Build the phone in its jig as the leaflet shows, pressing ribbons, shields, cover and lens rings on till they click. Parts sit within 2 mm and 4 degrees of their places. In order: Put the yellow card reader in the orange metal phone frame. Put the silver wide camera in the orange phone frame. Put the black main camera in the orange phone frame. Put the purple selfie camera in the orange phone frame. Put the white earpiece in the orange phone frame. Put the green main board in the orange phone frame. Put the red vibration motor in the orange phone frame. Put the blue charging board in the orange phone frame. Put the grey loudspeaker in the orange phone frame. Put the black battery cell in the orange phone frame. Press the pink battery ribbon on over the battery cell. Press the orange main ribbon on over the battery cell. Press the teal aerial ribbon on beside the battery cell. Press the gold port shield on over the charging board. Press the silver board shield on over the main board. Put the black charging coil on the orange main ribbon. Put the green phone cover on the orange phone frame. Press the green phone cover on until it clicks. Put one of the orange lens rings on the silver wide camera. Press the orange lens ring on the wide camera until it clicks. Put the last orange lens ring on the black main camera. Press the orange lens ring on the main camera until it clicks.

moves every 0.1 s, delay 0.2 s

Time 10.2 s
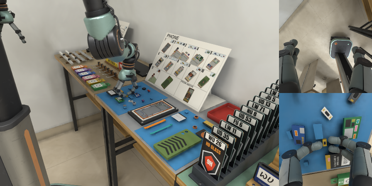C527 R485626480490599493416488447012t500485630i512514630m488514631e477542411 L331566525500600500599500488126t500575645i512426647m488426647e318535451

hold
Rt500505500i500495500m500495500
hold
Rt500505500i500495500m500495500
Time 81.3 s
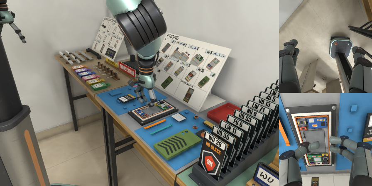C527 R509618447500600500444500583017t500480630i512514631m488514631e503522376 L331566525500600500599500488126t500575645i512426647m488426647e318535451

Rt500486501i500519500m500519500
Rt500482506i500525509m500525509
Rt500486507i500517508m500517508
Ri500510506m500510506
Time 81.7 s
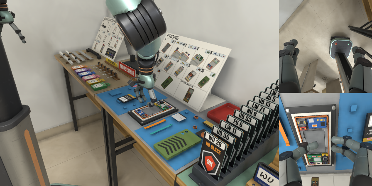C527 R509618447500600500444500583042t500470632i512529633m488529633e503522376 L331566525500600500599500488126t500575645i512426647m488426647e318535451

Ri500503502
Rt500499501
hold
hold
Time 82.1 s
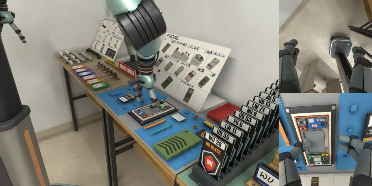C527 R509618447500600500444500583060t500462637i512539639m488538639e503522376 L331566525500600500599500488126t500575645i512426647m488426647e318535451

Rt500499501
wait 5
R499499500
hold
hold
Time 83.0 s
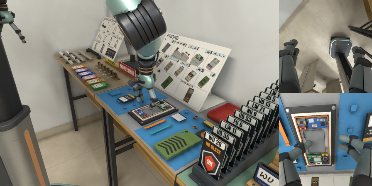C527 R509618447500600500444500583061t500461638i512539639m488539639e503523376 L331566525500600500599500488126t500575645i512426647m488426647e318535451

hold
R497497501t500502496i500497496m500497496
R494496504500499500500t500502499i500498500m500498500
R483496515500498500500t500504499i500498500m500497500
R472497525500496500500t500501499i500501500m500500499
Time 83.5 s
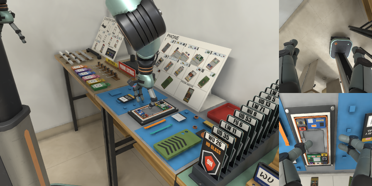C527 R508617448500600500444500583057t500462636i512536637m488536637e503523377 L331566525500600500599500488126t500575645i512426647m488426647e318535451

R462499535500495500500t500501500i500498498m500498498
R459501537500495499500t500501501m500498499
R463503534500496499500t500499500i500499498m500500499
R471504526499496500500t500500499i500501500
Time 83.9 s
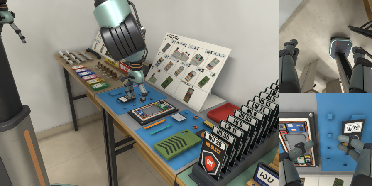C527 R494617461500600500439500579054t500464636i512535637m488535636e487535385 L331566525500600500599500488126t500575645i512426647m488426647e318535451

R481505517t500502498i500499500m500499499
R489506510500499500500t500499498i500501499m500501499
R495505504t500499499
R498503501i500501499
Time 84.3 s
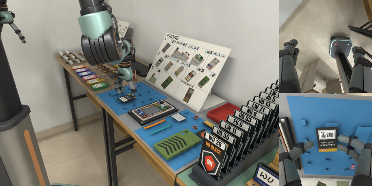C527 R485620469500600499436501577053t500465635i512535636m488534635e476540393 L330566525500600500599500488126t500575645i512426647m488426647e318535451

hold
R500500499
hold
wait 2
R500503499
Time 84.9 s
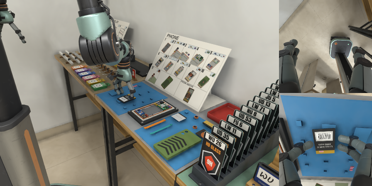C527 R484621469500600500436500577055t500463634i512536635m488536635e475541394 L331566525500600500599500488126t500575645i512426647m488426647e318535451

R500506499501499500500
R500507500
R500506499
R500505499
R500503499
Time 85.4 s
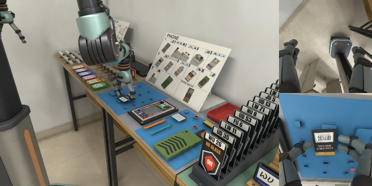C527 R484623469500600500435500576055t500463634i512536635m488536635e474541394 L331566525500600500599500488126t500575645i512426647m488426647e318535451

hold
hold
hold
Ri500495495m500495495
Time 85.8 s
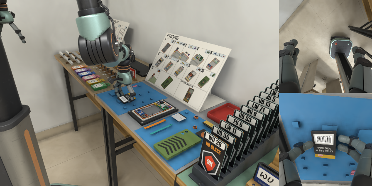C527 R484624469500600500435500576056t500463634i512536635m488536635e474541394 L331566525500600500599500488126t500575645i512426647m488426647e318535451

hold
Ri500495497m500495497
Ri500496499m500496499
Ri500495500m500495500
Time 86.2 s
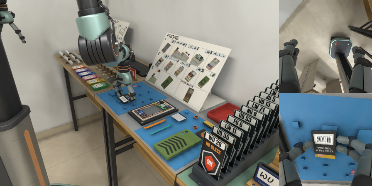C527 R484624469500600500435500576051t500463634i512531631m488531631e474541394 L331566525500600500599500488126t500575645i512426647m488426647e318535451

Ri500495500m500495500
Rt500503498i500499499m500500499
Rt500505498i500499499m500500499
R500498499
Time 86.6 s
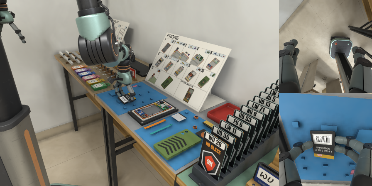C527 R484624469500600500435500576047t500463634i512527631m488527631e474541394 L331566525500600500599500488126t500575645i512426647m488426647e318535451

R500496499t500505496i500497499m500497499
R503491497t500505497
R508485492500501500500
R518483482500502500500
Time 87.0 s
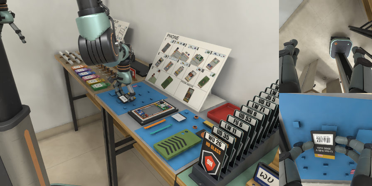C527 R485623469500600500435500576047t500464632i512528631m488528630e475541393 L331566525500600500599500488126t500575645i512426647m488426647e318535451

R531486469500504500500
R542491460500505500500
R547495455500505501500
R542499460500504501500
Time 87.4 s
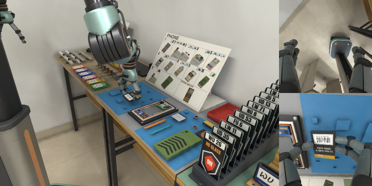C527 R496617458501600500439500579047t500464632i512528630m488528630e489533383 L330566525500600500599500488126t500575645i512426647m488426647e318535451

R535501465500504500500
R525503475500503500500
R517504483500502500500
R510504490
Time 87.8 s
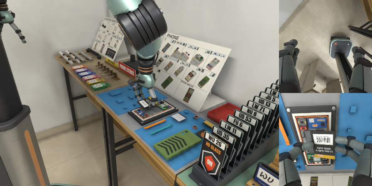C527 R511618444500600500444500583047t500464632i512528630m488528630e506520375 L331566525500600500599500488126t500575645i512426647m488426647e318534451

R504503495
hold
R499500499
hold
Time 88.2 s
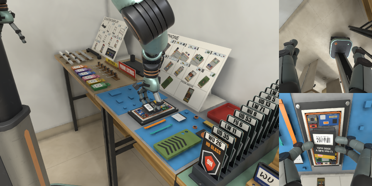C527 R514620442500600500444500583047t500464632i512528630m488528630e507519375 L331566525500600500599500488126t500575645i512426647m488426647e318535451

hold
R498500500495500497500
R497501501491500495500
R497501502491500495500
R498501501493500496500
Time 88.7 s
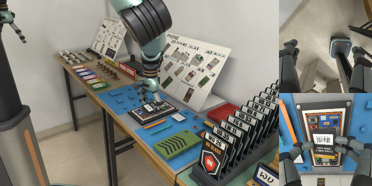C527 R513620442503600494444506583047t500464632i512528630m488528630e504522377 L331566525500600500599500488126t500575645i512426647m488426647e318535451

R499502500495500497500
R499504499496500497500
R500505499497500498500
R499505499497500498500
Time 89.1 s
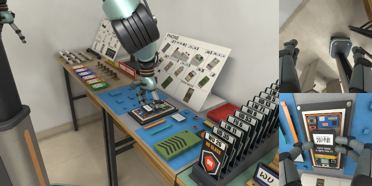C527 R513621442508599486445516582047t500464632i512528630m488528630e499527380 L331566525500600500599500488126t500575645i512426647m488426647e318535451

R500504500
R499503499
hold
hold
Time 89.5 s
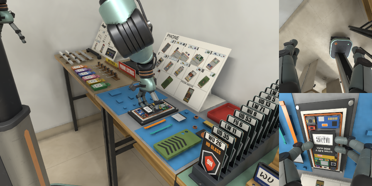C527 R513623442509598484445519581047t500464632i512527629m488527629e497529382 L330566525500600500599500488126t500575645i512426647m488426647e318534451

R500499498
R500496498
R500497498498500499500
R499499499497500498500
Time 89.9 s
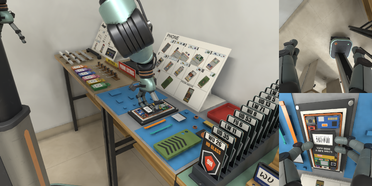C527 R513622442509598484445519581047t500464632i512527630m488527630e497529381 L331566525500600500599500488126t500575645i512426647m488426647e318535451

R499501500
R500502499499500499500
R500503499
R500504499
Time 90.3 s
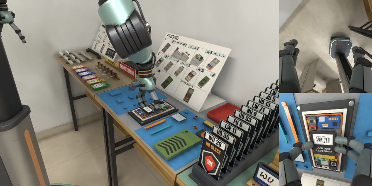C527 R513622442511598481445522581047t500464632i512527630m488527629e496530383 L331566525500600500599500488126t500575645i512426647m488426647e318534451

hold
hold
hold
R500499498
